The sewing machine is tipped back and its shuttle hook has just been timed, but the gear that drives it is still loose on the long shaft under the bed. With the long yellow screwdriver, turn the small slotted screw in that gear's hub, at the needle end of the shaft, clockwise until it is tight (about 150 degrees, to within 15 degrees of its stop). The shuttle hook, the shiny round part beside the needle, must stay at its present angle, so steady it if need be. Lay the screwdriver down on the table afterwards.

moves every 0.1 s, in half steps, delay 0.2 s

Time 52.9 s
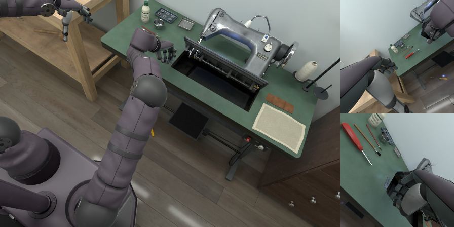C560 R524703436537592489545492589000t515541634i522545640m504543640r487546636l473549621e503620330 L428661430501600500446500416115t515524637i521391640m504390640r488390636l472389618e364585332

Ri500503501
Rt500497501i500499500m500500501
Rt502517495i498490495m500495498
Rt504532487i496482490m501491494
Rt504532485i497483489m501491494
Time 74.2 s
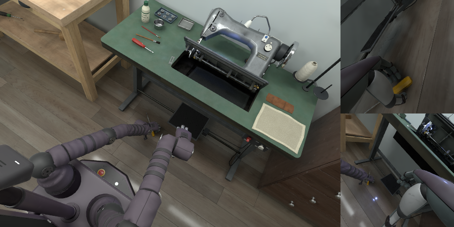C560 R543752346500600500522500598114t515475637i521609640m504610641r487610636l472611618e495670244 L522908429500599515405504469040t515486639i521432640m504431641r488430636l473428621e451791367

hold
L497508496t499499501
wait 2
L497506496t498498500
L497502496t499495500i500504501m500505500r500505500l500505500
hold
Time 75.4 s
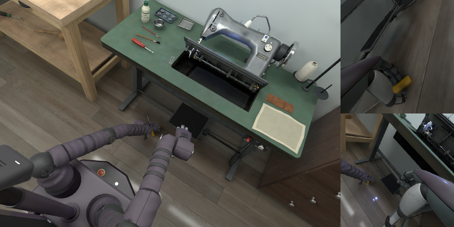C560 R543752346500600500522500598114t515475637i521609640m504610641r487610636l472611618e495670245 L521908429499599514405504469030t515484640i521440641m504439641r488440636l473437621e451791368

Lt500493500i500506500m500505500r500506500l500506500
Lt500492500i500506500m500505500r500506500l500506500
Lt500491499i500506499m500505499r500506499l500506500
Lt500490499i500506500m500505500r500506499l500506500
Lt500495499i500501499m500505500r500501500
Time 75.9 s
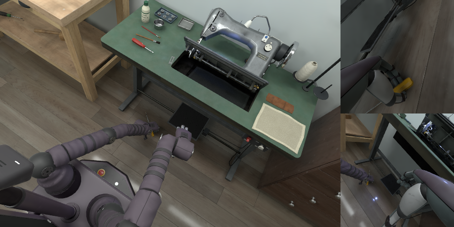C560 R543752346500600500522500598114t515475637i521609640m504610641r487610636l472611618e495670244 L521907429499599514405503469021t515484641i521449641m504447640r488449636l473447621e451790368

Li500500499m500505500
Lt500484497i499507497m500502498r500502499l500503500
Lt502468492i498516494m500505496r500503498
Lt504454484i497522489m501509494r501505498
Lt504452482i497523488m501511494r501505498
Li496524487l500501500
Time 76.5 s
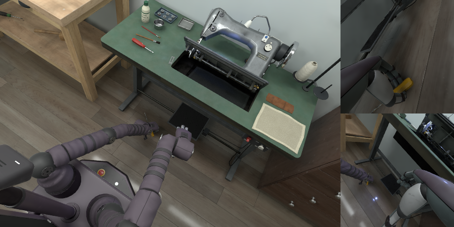C560 R543752346500600500522500598114t515475637i521609640m504610641r487610636l472611618e495670245 L521908429499599514405504469017t515482640i521451641m504451640r487451636l473453621e451790368

hold
hold
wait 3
L499494497
L499486497
L499472497
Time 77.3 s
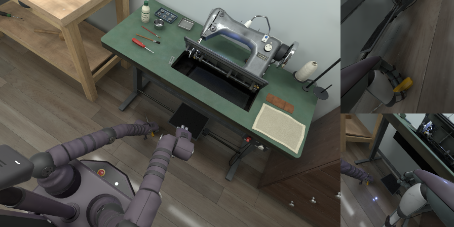C560 R543752346500600500522500598114t515475637i521609640m504610641r487610636l472611618e495670244 L522908429499599515405504469016t516481640i522451641m504450640r487452636l473454621e451791368

L500458500
L500450500
L500450500
L500464500
L498478499
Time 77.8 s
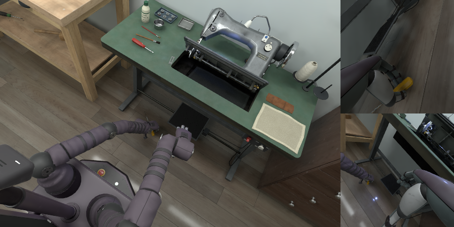C560 R543752346500600500522500598114t515475637i521609640m504610641r487610636l472611618e495670244 L522901429500599515405505469016t516481640i522450641m504450641r487452636l473454621e452779372

L498492499
hold
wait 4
L502498501
hold
Li496526486m500513493r501506497
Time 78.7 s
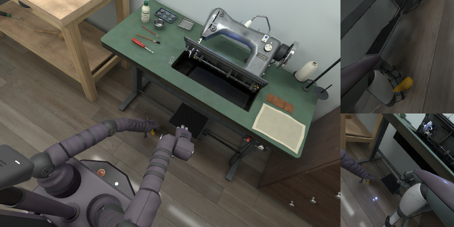C560 R543752346500600500522500598114t515475637i521609640m504610641r487610636l472611618e495670244 L521898429500599514405504469016t516481640i522450641m504450641r487452636l473454621e453776373

hold
hold
hold
Lt503455483i498527485r501503499
hold
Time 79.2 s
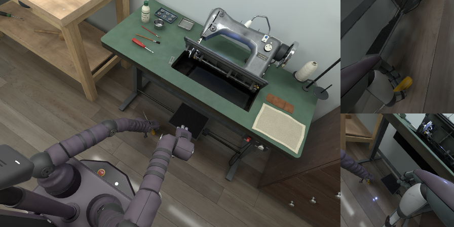C560 R543752346500600500522500598114t515475637i521609640m504610641r487610636l472611618e495670244 L522898429500599515405504469016t517480640i520449642m503451640r488454635l473454621e453776373

hold
hold
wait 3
Lt501455483r500502499
hold
hold
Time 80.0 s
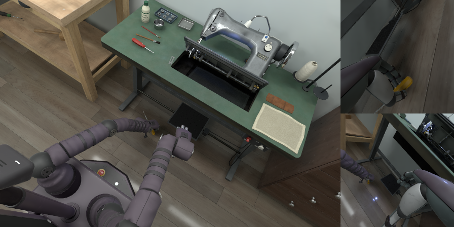C560 R543752346500600500522500598114t515475637i521609640m504610641r487610636l472611618e495670244 L522898429500599514405504469016t517480640i521450642m503451640r488454635l473454621e453776373

hold
hold
hold
hold
hold
Lt501455483i497528484m502513492
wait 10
Lt500455483m502514492r500502500
hold
hold
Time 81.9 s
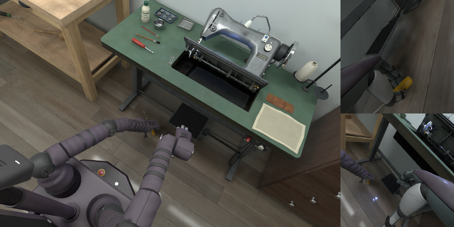C560 R543752346500600500522500598114t515475637i521609640m504610641r487610636l472611618e495670244 L522898429500599514405504469016t516480640i520450642m503450641r488453635l473454621e453776373

Lr501504499
hold
hold
hold
hold
hold
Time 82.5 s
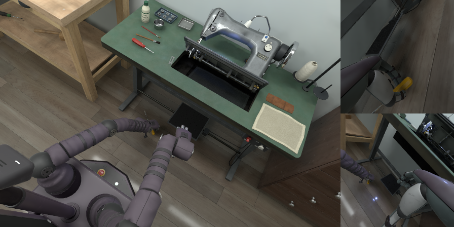C560 R543752346500600500522500598114t515475637i521609640m504610641r487610636l472611618e495670244 L522898429500599514405504469016t515480640i521450642m506450641r487452636l473454621e453776373

hold
hold
hold
hold
hold
hold
Lt502455483m499514491r501505498
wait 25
Lt503456484
hold
hold
hold
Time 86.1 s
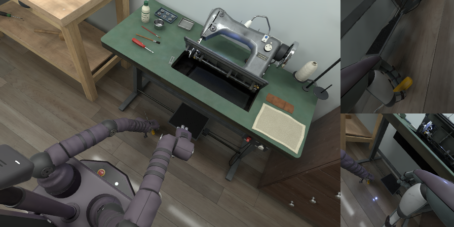C560 R543752346500600500522500598114t515475637i521609640m504610641r487610636l472611618e495670244 L522898429500599514405504469016t515480640i521450642m505450641r488453636l473454621e453776373

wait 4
L487474491500502500500
L472450481500506500500
L455416470500510500500
L443396457500514500500
L435382451500516500500
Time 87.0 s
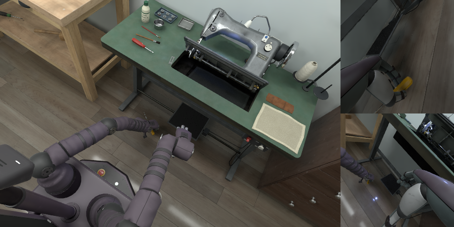C560 R543752346500600500522500598114t515475637i521609640m504610641r487610636l472611618e495670244 L520895428500599515405504470016t516481640i521450642m505450640r488453636l473454621e452771376

L433376447498516499500e428352548
L432376449497516501500e424364537
L430378448497518501500e422370525
L431378446499520502500e421374513
L429380445499522502500e417380504
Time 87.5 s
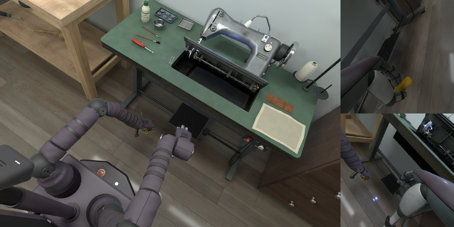C560 R543752346500600500522500598114t515475637i521609640m504610641r487610636l472611618e495670244 L508873418502599515402505480016t516481640i521450642m505450640r488453636l473454621e440741386

L430380443499524502500e411386497
L428382442497526501500e409390489
L429382441498526499500e406394481
L428382442498526499500e401398473
L428384442499524502500e399404465
